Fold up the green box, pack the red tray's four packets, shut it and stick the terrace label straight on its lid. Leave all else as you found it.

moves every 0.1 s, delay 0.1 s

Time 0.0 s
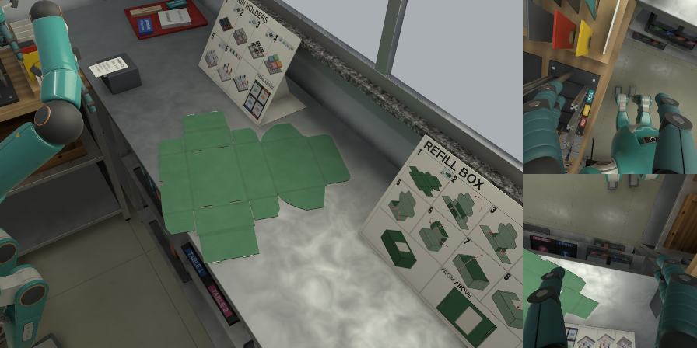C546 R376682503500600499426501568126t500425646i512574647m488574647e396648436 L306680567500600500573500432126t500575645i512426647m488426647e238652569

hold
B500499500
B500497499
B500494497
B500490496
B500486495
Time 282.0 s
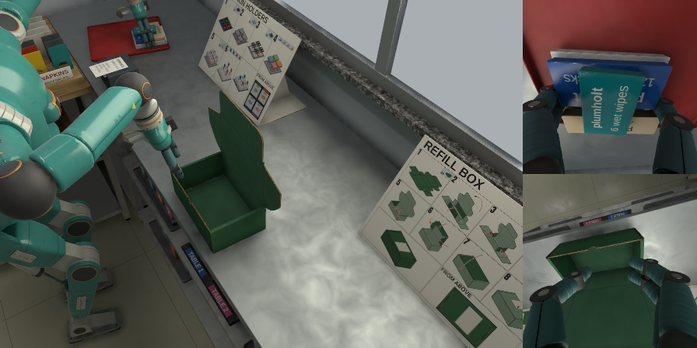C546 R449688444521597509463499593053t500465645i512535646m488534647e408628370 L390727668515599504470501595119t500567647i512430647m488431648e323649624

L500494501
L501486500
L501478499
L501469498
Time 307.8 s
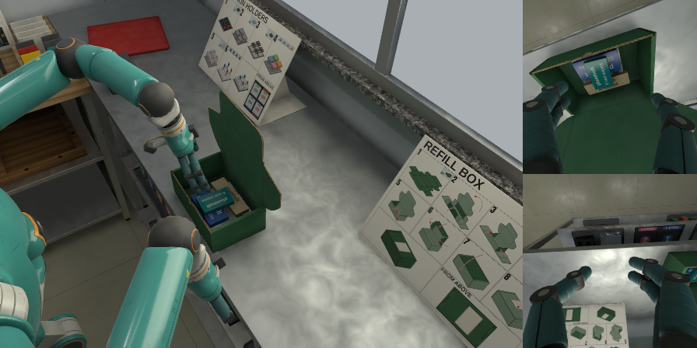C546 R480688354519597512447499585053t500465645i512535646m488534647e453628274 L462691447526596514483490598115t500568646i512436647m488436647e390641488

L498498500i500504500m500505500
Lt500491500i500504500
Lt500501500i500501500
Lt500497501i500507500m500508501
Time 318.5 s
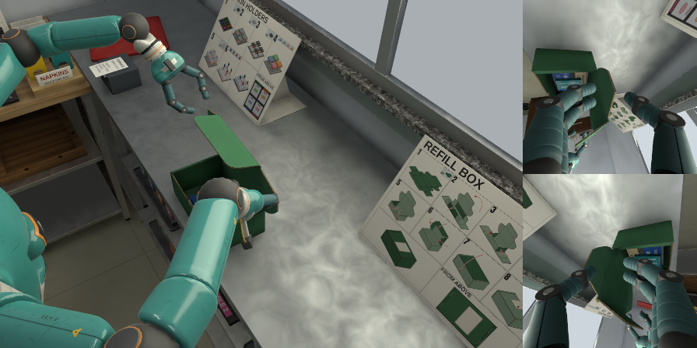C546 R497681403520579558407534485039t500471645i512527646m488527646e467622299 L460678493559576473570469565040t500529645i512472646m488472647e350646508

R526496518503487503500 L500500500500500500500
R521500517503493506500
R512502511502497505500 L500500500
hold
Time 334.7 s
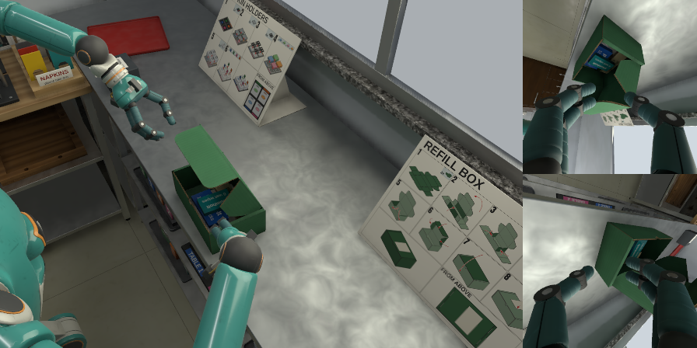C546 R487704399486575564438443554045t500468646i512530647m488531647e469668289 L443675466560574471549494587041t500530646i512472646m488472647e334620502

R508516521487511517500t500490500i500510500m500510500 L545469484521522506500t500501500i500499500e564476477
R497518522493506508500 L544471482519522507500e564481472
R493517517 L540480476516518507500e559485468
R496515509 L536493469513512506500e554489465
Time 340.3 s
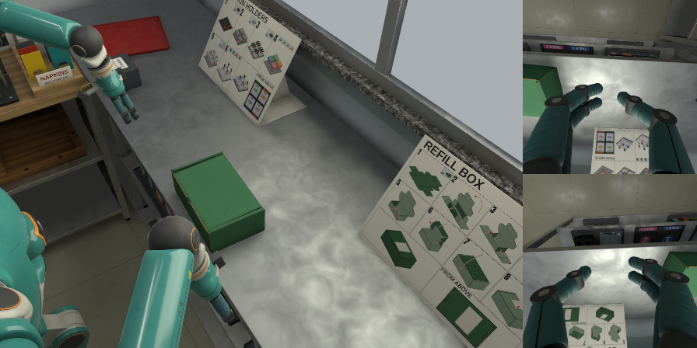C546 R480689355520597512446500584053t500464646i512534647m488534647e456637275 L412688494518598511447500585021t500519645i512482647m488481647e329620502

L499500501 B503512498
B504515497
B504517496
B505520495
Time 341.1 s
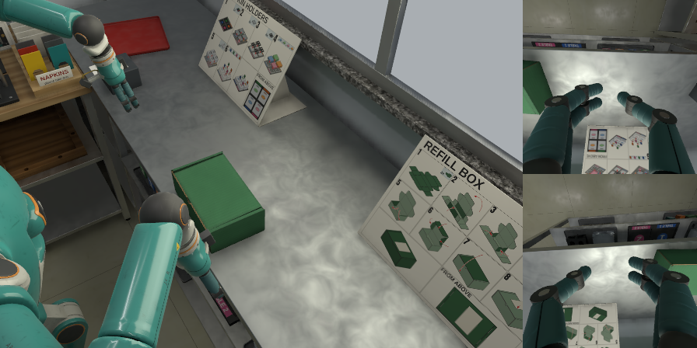C546 R474689367520597511448501586053t500464646i512534647m488534647e449637286 L410687508518598511449500586021t500519645i512482647m488481647e327620516

R500500500 B508532493
B508534492
B508535492
B509536492
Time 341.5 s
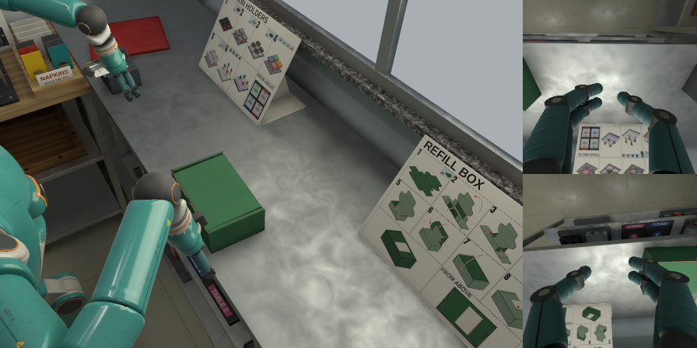C546 R470689378520597511450501587053t500464646i512534647m488534647e443637297 L408687520518598510451500587021t500519645i512482647m488481647e326620530

B509537492
B510539491
B510540491
B510540491
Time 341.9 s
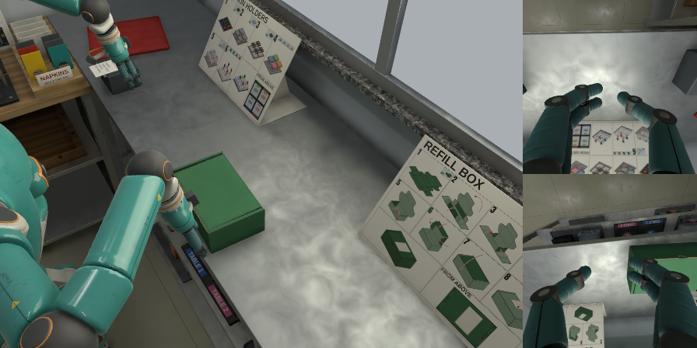C546 R465689391521597511453501588053t500464646i512534647m488534647e437637311 L407687535518598510453500588021t500519645i512482647m488481647e325620546

B510540491
B510540491
B510540491
B510539491
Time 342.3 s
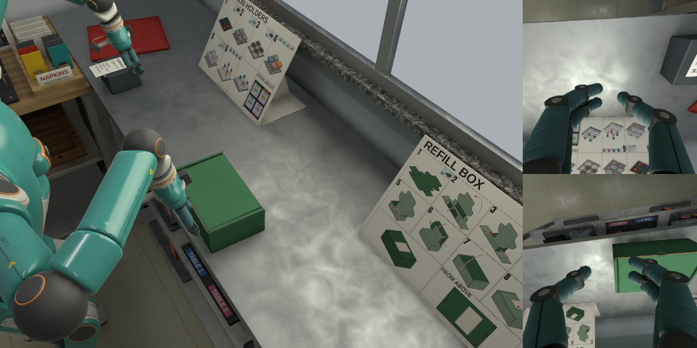C546 R461689405521597510455501589053t500464646i512534647m488534647e430637326 L406687550519598509456500590021t500519645i512482647m488481647e324620564

B509539491
L500500500 B509538492
B509537492
B509535492
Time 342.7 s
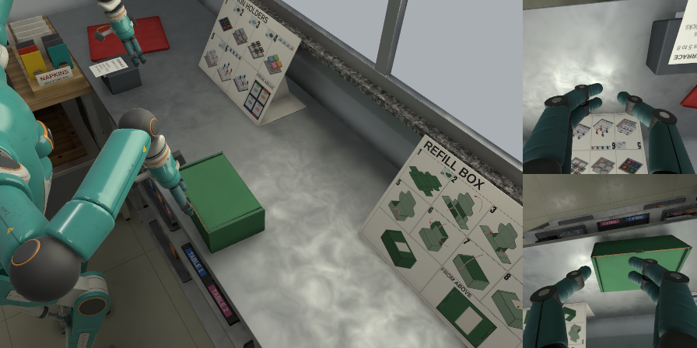C546 R456689418521597509457501590053t500464646i512534647m488534647e423637340 L406687565519598509458500591021t500519645i512482647m488481647e324620581

B508533492
B508532493
B508530494
B507528494
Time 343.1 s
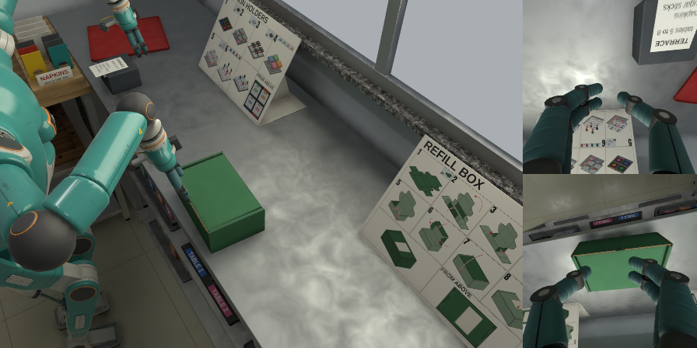C546 R453689430521597509459501591053t500464646i512534647m488534647e418637352 L406687578519598509460500592021t500519645i512482647m488481647e324620596

B506526494
B505523495
B505520496
B504518496
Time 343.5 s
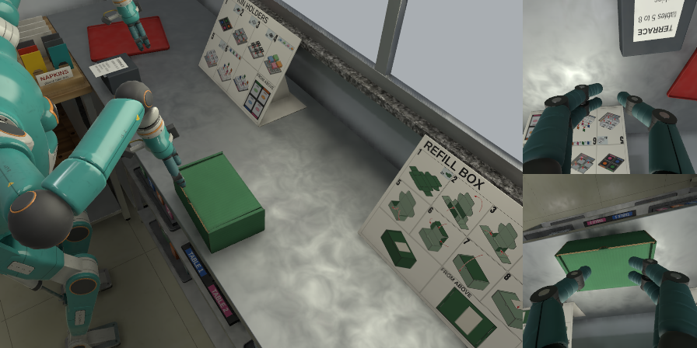C546 R450689439521597508461501592053t500464646i512534647m488534647e414637362 L405688587519598508462500592021t500519645i512482647m488481647e325620607

B504515496
B503512497
B502509498
B501506499
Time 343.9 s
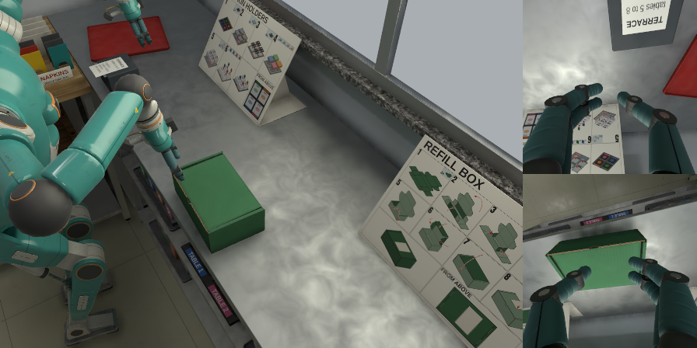C546 R449689444522597508462501592053t500464646i512534647m488534647e412637368 L406688593519598508463500593021t500519645i512482647m488481647e325620614

hold
hold
hold
L493501506501500501500
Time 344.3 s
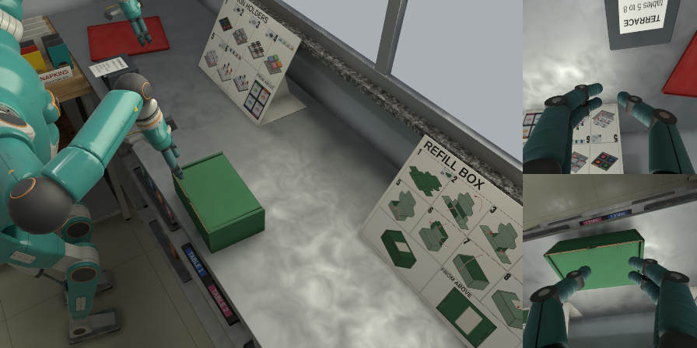C546 R449689444522597508462501592053t500464646i512534647m488534647e412637370 L406688593519598508463500593021t500519645i512482647m488481647e325620616

L485503514502501502500
L474504525504501503500
L466505533506502504500
L461506538506502505500
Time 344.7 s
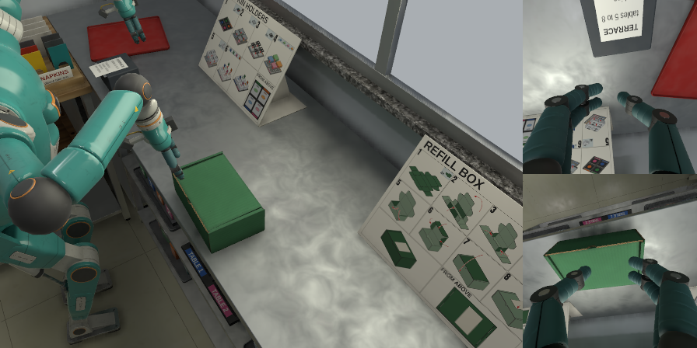C546 R449689445521597508462501592053t500464646i512534647m488534647e412637369 L398689601516598512464495593021t500519645i512482647m488481647e319623617

L459507539506502505500
L459509539506502505500
L460512537506501505500
L465521533505501504500
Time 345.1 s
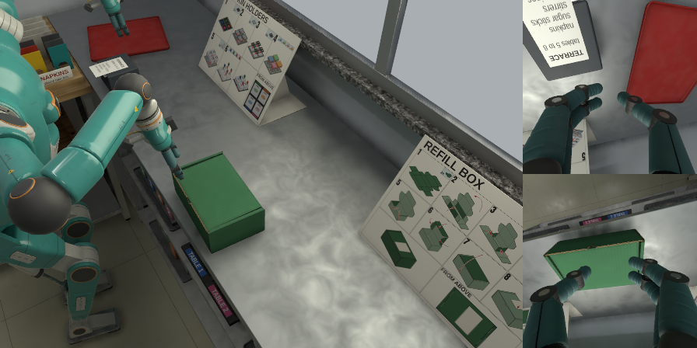C546 R449689445522597508462500592053t500464646i512534647m488534647e412637369 L380692618510597520468484593021t500519645i512482647m488481647e302633618

L470532528504501503500
L474540523
L477542518
L483534513
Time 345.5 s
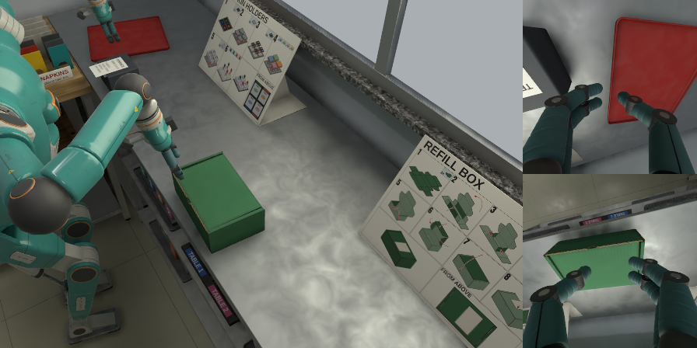C546 R449689445521597508462501592053t500464646i512534647m488534647e412637369 L368706630507597524469479593021t500519645i512482647m488481647e290639615

L489523508
L495512504
hold
hold
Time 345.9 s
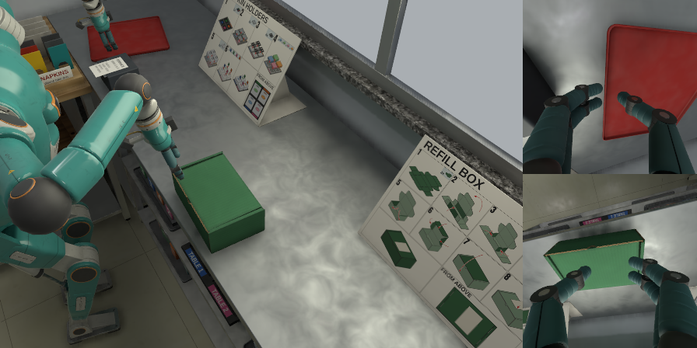C546 R449689445522597508462501592053t500464646i512534647m488534647e412637369 L364715633507597524469479593021t500519645i512482647m488481647e287640614

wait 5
L500504501
L500510502
L500517502
L500521502
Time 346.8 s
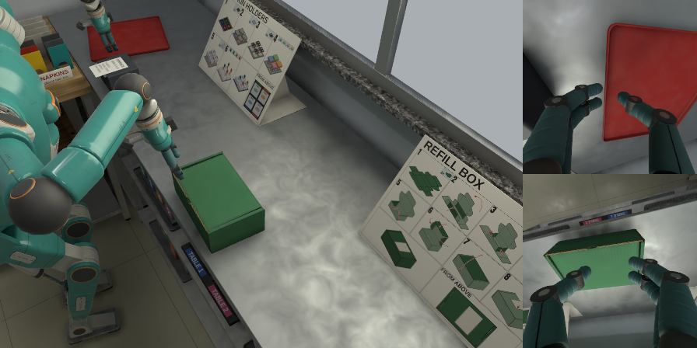C546 R449689445522597508462501592053t500464646i512534647m488534647e412637369 L364717633507597524469479593021t500519645i512482647m488481647e288639614

L499520502
L499516502
L500510501e508496502
L500506500e506495501
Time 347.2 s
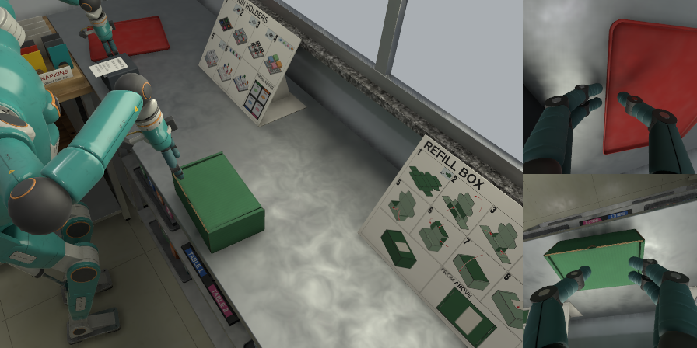C546 R449689445522597508462501592053t500464646i512534647m488534647e412637369 L364725634507597524469479593021t500519645i512482647m488481647e291638615

hold
hold
L500501500
Lt500497501i500503501m500504500
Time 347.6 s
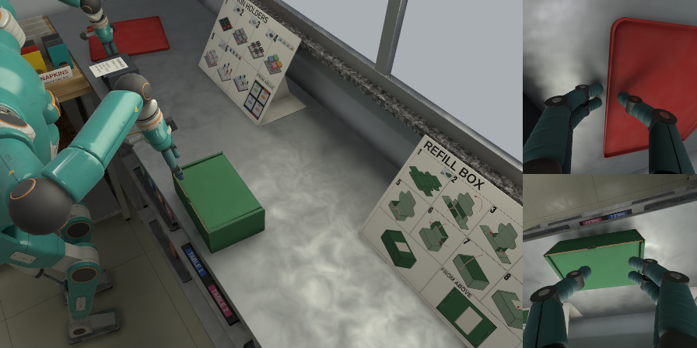C546 R449689445522597508462501592053t500464646i512534647m488534647e412637369 L364727634507597524469479593020t500519645i512483646m488481647e293637616

Lt500496501i500504501m500505500
Lt500496500m500505500
Lt500494500i500505500m500505500
Lt500494500i500505500m500505500
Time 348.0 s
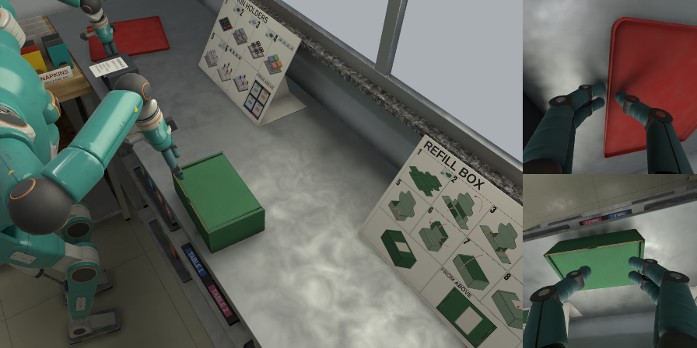C546 R449689444522597508462501592053t500464646i512534647m488534647e412637369 L364727634507597524469479593012t500516646i512487647m488486647e293637616

Li500505500m500505500
Lt500495500i500505500m500505500
Lt500494500i500499500m500505500
Lm500506500
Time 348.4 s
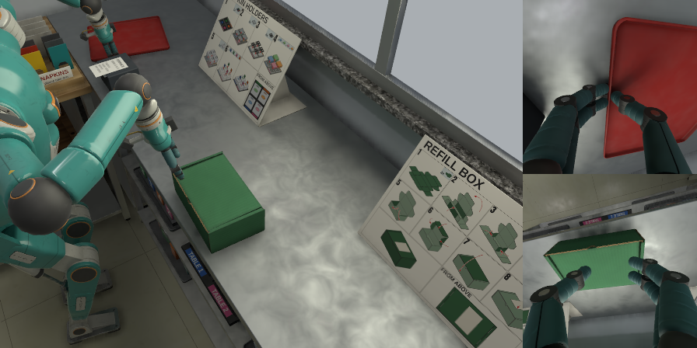C546 R449689444522597508462501592053t500464646i512534647m488534647e412637369 L364727634507597524469479593002t500510646i512491647m488491647e293637616

Lt500493496i500506497m500505497
Lt500487492i500512495m500511494
Lt500482489i500516493m500515491
Li500514494
L501500501
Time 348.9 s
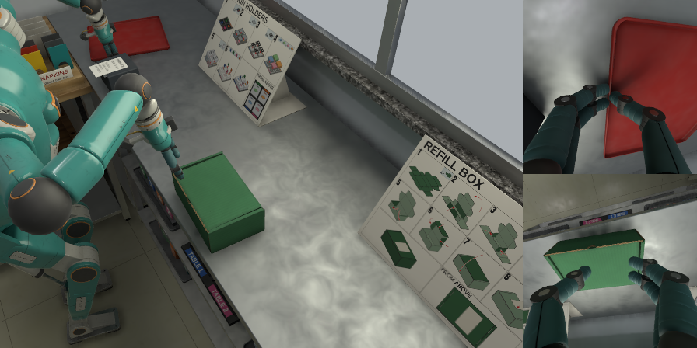C546 R449689445522597508462501592053t500464646i512534647m488534647e412637369 L364727634507597524469479593000t500507645i512492646m488493646e293637616

L504500504m500514493
L508499509
L514500517500499500500
L519500522
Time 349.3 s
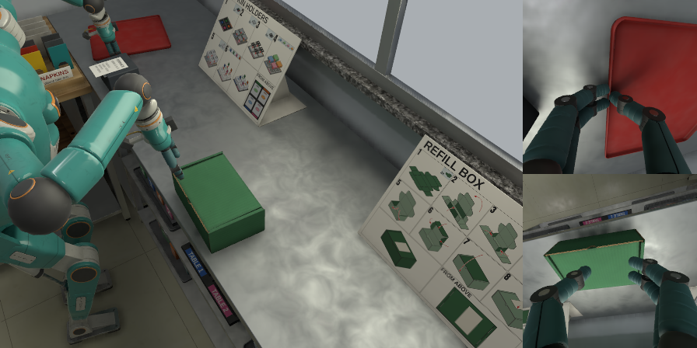C546 R449689445522597508462501592053t500464646i512534647m488534647e412637369 L366727637507597524469479593000t500507645i512492646m488493646e295636616

L522500524500499500500
L522500525500498500500
L523500525
L523500525501499500500
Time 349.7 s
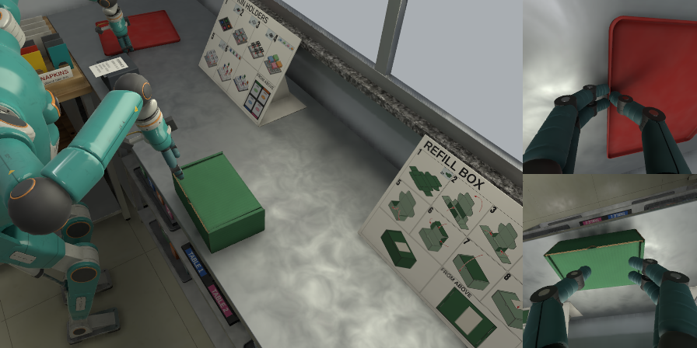C546 R449689444522597508462501592053t500464646i512534647m488534647e412637369 L375727647506597523466480592000t500507645i512492646m488493646e306635619

L522500525501499500500
L522500525501498499500e529499502
L522500525
L522500525500499500500
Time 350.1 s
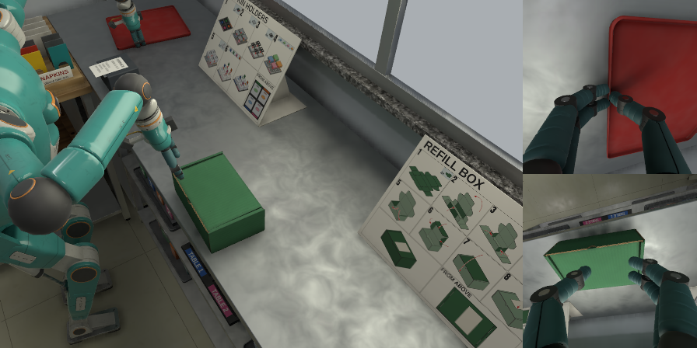C546 R449689445522597508462501592053t500464646i512534647m488534647e412637369 L385727657506597524464480591000t500507645i512492646m488493646e318635620

L521500525500498500500
L522500525
L521500525501499500500
L520500524501499500500
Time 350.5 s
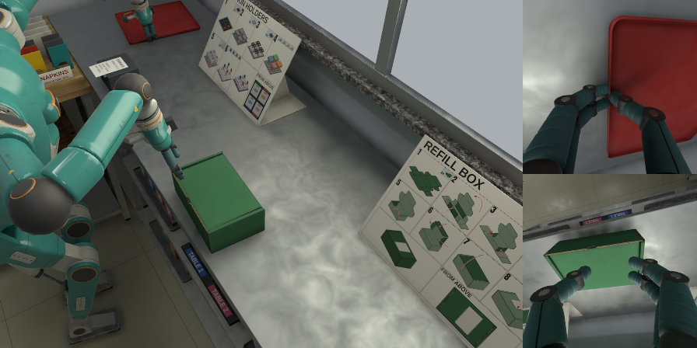C546 R449689445522597508462501592053t500464646i512534647m488534647e412637369 L395727668505597523462480591000t500507645i512492646m488493646e331638620

L516500519
L511500513501499500500
L506500506
hold
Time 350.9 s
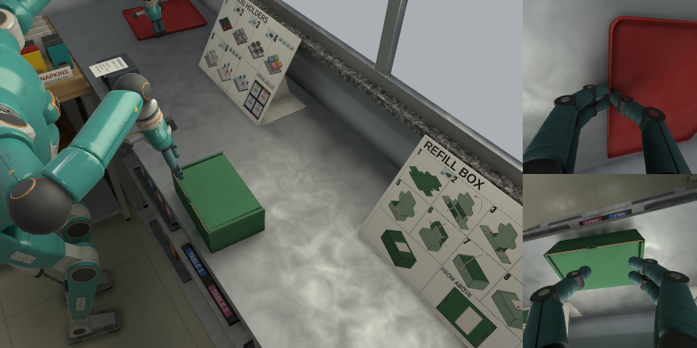C546 R449689445522597508462501592053t500464646i512534647m488534647e412637369 L401727675505597524461480590000t500507645i512492646m488493646e342643619

hold
Lt500487493i500511495m500510496
Lt500495498i500504499m500503499
Lt500501500i500499500m500499500
Lt500502500i500498500m500498500
Lt500503500i500497500m500497500
Lt500504500i500496500m500496500
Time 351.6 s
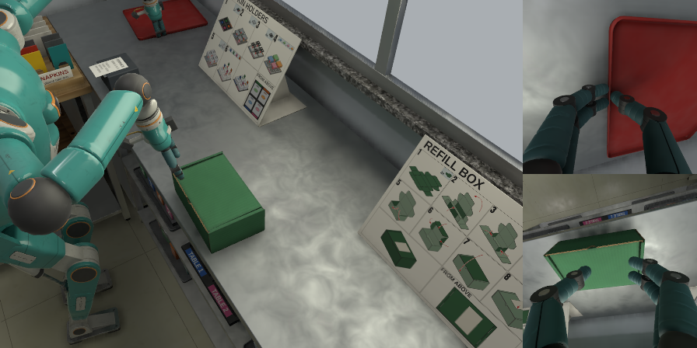C546 R449689444522597508462501592053t500464646i512534647m488534647e412637369 L401727675505597524461479590002t500510645i512490646m488491646e342643619

Lt500508500i500492500m500493500
Li500492500
Li500492501m500495500
Li500493501
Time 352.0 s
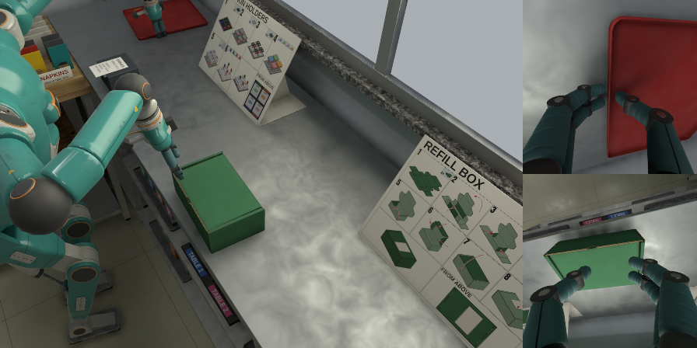C546 R449689444522597508462501592053t500464646i512534647m488534647e412637369 L401727675505597524461479590015t500517645i512485646m488485646e342643619

L500500500t500501500i500493501m500498500
L500496500t500501500
L500489499t500502500i500493501m500498500
L499479494500498498500i500499501e490485500
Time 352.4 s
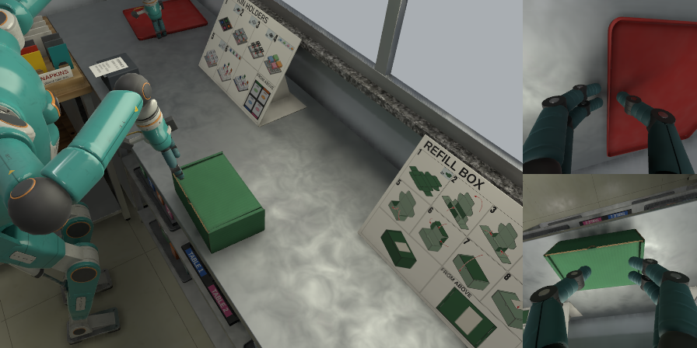C546 R449689445521597508462501592053t500464646i512534647m488534647e412637369 L401726675505597524461479590021t500519645i512479646m488483646e342643619

L497471487501496497500t500502500m500497500e480476499
L495464475501493495500t500502500i500503500
L494462464501490492500t500502500i500501500m500498500
L496464457501487489500
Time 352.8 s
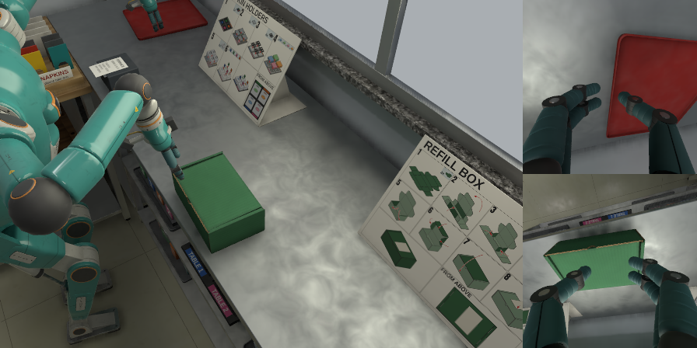C546 R449689445521597508462501592053t500464646i512534647m488534647e412637369 L399712667509596526453481586024t500521645i512479647m488480646e334634619

L500468453500484488500m500499500
L509475450497481485500
L517481448495479482500
L521485447493479481500
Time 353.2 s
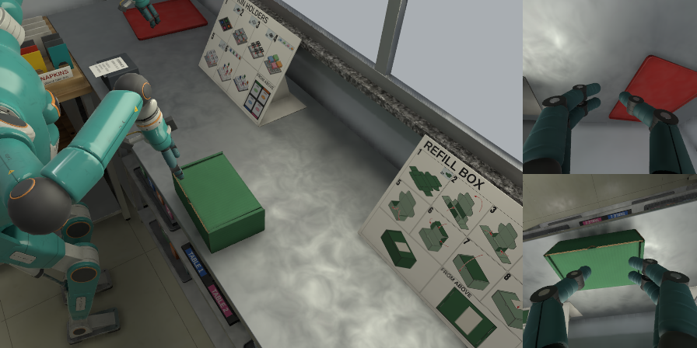C546 R449689444522597508462501592053t500464646i512534647m488534647e412637369 L401700647522593529430494572026t500522645i512479647m488479646e317630619

L522486447492478480500
L523487447490478480500
L523487446489479480500e504494499
L523487446488479480500e510491498
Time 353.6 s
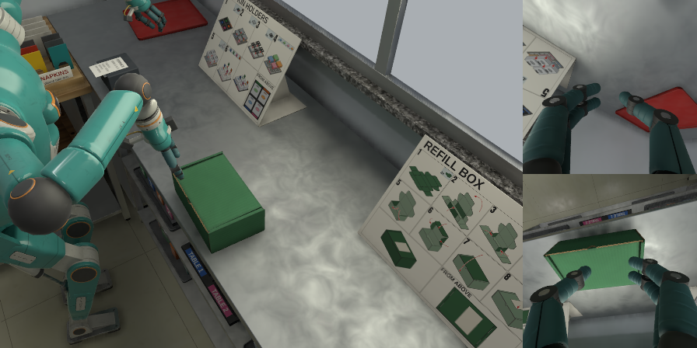C546 R449689445522597508462501592053t500464646i512534647m488534647e412637369 L411693624539588527414524545026t500522645i512479647m488479646e314630619

L523487447487480480500
L522488448486481480500
L521488451486482482500
L517491462488486486500
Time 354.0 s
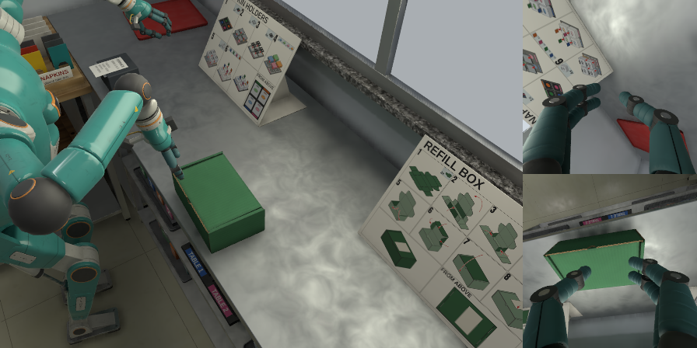C546 R449689445521597508462501592053t500464646i512534647m488534647e412637370 L421688601556579525417555513026t500522645i512479647m488479646e320626618

L511494475492491490500
L505497487496496495500
L502499496498499498500
hold
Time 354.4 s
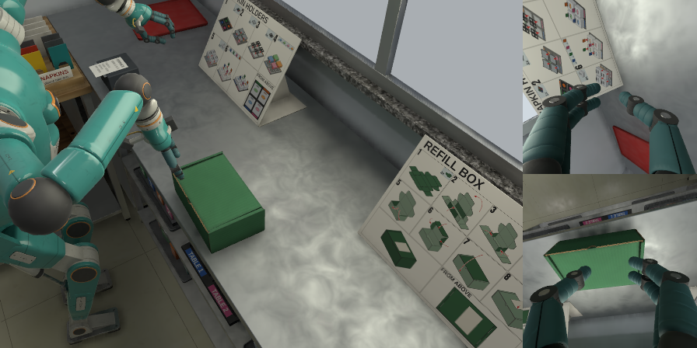C546 R449689445522597508462501592053t500464646i512534647m488534647e412637370 L425685592562574525424565498026t500522645i512479647m488479646e327625617

hold
hold
hold
L499500501
hold
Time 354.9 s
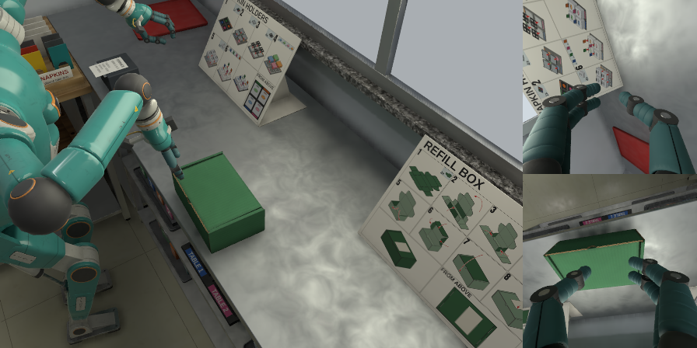C546 R449689445522597508462501592053t500464646i512534647m488534647e412637369 L425685592563574524424565498026t500522645i512479647m488479646e327625617

hold
hold
B497500501
B488500505
B475499510
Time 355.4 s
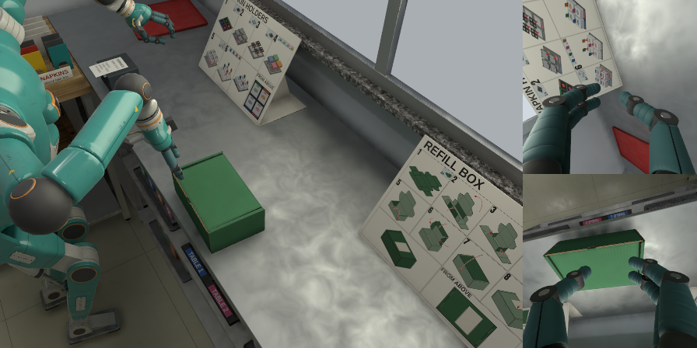C546 R449689445521597508462501592053t500464646i512534647m488534647e411637369 L424686592562574524424565498026t500522645i512479647m488479646e326625617

B461498516
B450498520
B443498523
B438497525
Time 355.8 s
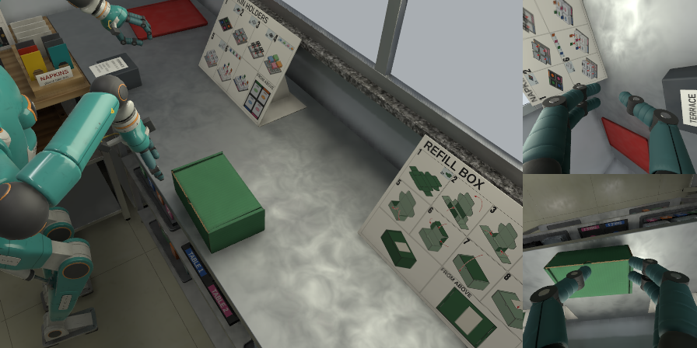C546 R434689443521597509457501590053t500464646i512534647m488534647e403637367 L402685589561574527424565494026t500522645i512479647m488479646e307625611

B437496526
B438496525
B443497523
B450498520
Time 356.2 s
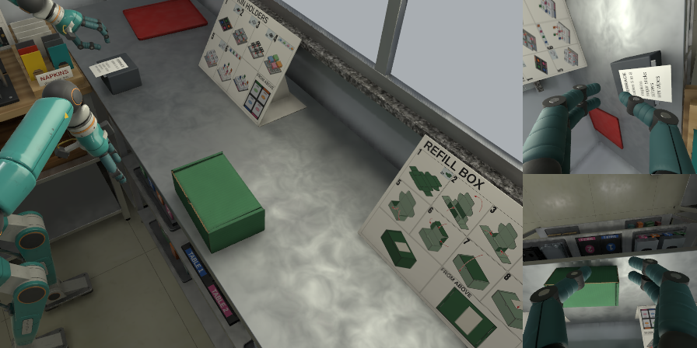C546 R412688440520597511450501587053t500464646i512534647m488534647e387637362 L369685583559574532425565488026t500522645i512479647m488479646e273625598

B461499517
B473499512
B486499506
hold
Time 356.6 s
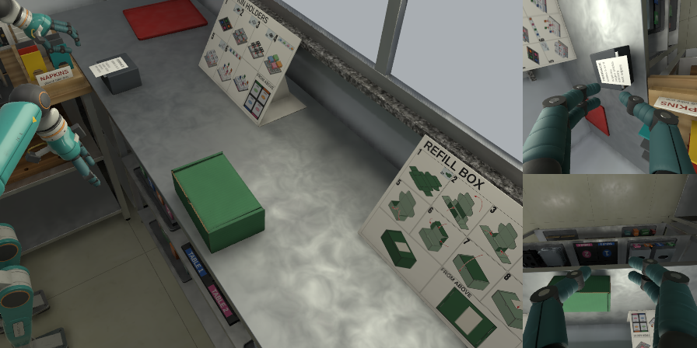C546 R399688438520597512446501584053t500464646i512534647m488534647e376637358 L350685579558574535426565485026t500522645i512479647m488479646e250625588

hold
hold
hold
hold
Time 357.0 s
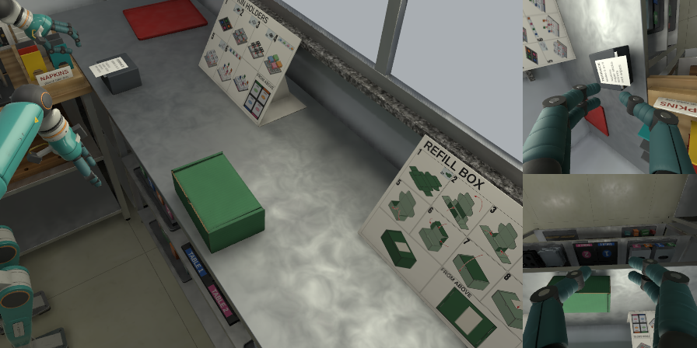C546 R400689438520597512446501584053t500464646i512534647m488534647e376637357 L351686579557574534425565485026t500522645i512479647m488479646e250625587

hold
hold
L502511500498494494500
L503521500496489488500
